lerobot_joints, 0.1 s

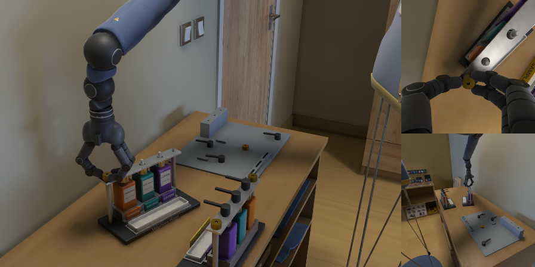R joints 93 13 -122 72 -61 12 -17, 900 -52 165, 0 0 -100, -98 21 0, 16, tips 0 -22 158, 15 15 160, -15 17 160. Torso joints 879. Base. Camera 705 1090 841, -5 -90 -43, -100 5 1
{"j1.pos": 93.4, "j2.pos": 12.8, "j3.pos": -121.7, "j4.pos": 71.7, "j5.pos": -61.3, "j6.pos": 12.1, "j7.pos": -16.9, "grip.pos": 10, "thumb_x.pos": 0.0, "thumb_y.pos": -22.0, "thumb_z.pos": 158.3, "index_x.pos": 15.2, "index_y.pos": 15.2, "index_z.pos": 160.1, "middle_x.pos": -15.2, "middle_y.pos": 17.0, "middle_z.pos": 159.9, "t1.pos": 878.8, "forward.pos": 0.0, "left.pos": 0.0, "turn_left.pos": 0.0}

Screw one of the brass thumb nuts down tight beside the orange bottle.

{"j1.pos": 91.2, "j2.pos": 14.0, "j3.pos": -116.8, "j4.pos": 71.2, "j5.pos": -65.0, "j6.pos": 9.1, "j7.pos": 3.6, "grip.pos": 0, "thumb_x.pos": 0.0, "thumb_y.pos": -17.9, "thumb_z.pos": 156.3, "index_x.pos": 15.2, "index_y.pos": 12.1, "index_z.pos": 158.0, "middle_x.pos": -15.2, "middle_y.pos": 12.8, "middle_z.pos": 157.5, "t1.pos": 877.8, "forward.pos": 0.0, "left.pos": 0.0, "turn_left.pos": 0.0}
